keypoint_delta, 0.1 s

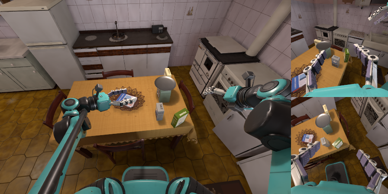R 331 419 339, 2 79 61, 87 28 -39, 116. L -86 457 393, 84 24 48, 54 -26 -80, 91. Camera 930, 0 77 64, 100 0 0

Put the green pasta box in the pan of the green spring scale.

R500500500500500500500500501 L542533504499516498497510499
